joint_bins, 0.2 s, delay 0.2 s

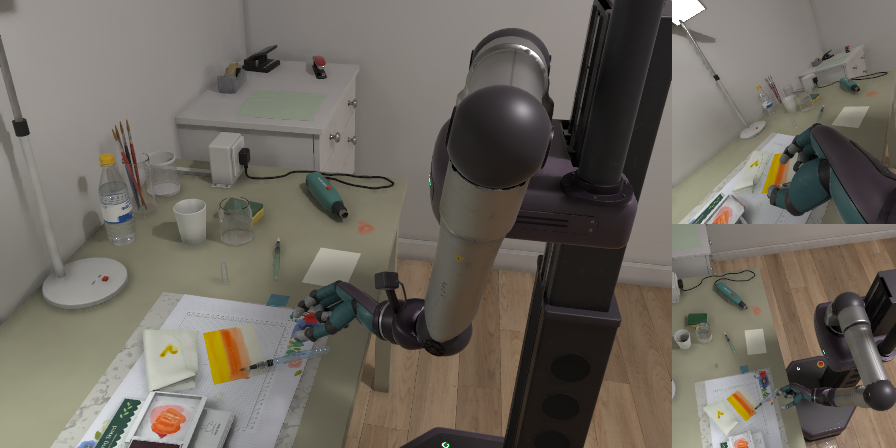R joints -86 84 -7 113 -79 62 -96, 334 189 914, 86 24 -46, 32 -94 11, 19, tips 15 21 124, 16 67 125, 6 44 74, -10 40 66, -21 39 59. Torso joints 862. Camera 121 948 1561, 18 -84 -51, -98 -20 0

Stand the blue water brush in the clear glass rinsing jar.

135 145 121 130 85 119 156 55 128 128 128 128 128 128 128 128 128 128 128 128 128 128 128 128
